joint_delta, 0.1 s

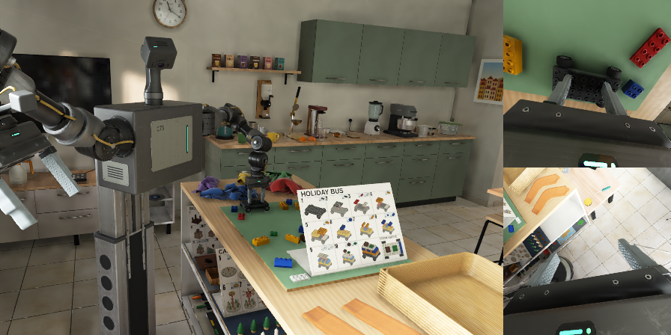R joints -6 122 1 67 -64 54 68, 455 -676 488, 49 27 -83, 40 -91 -6, 110. L joints 90 109 -122 121 -63 -16 -122, 172 572 62, 0 0 -100, -65 -76 0, 57. Torso joints 836. Base. Camera 975 -1013 702, -45 85 -26, 88 48 5

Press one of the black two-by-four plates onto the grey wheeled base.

R501502501501499500502500 L497504505505500498500490 T499
